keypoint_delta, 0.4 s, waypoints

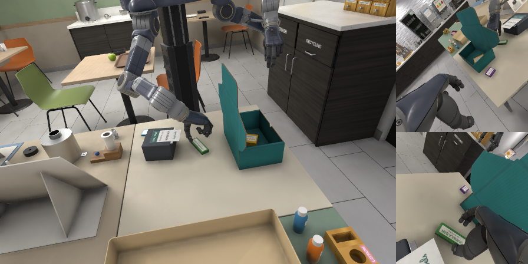R -54 528 736, 1 100 1, 88 -1 48, 51, tips 15 14 124, 24 80 125, 6 79 125, -10 40 66, -22 39 60. L 282 363 1039, -1 100 0, 4 0 100, 70, tips 15 -4 125, 24 -89 126, 6 -89 125, -10 -40 66, -21 -40 59. Base. Camera 1363, -6 57 82, 99 11 0

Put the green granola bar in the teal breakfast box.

R501543501500500499500500499t500500500i500500500m500500500r500500500l501500500 L500500500t500500500i500500500r500500500l500500500 B500500500
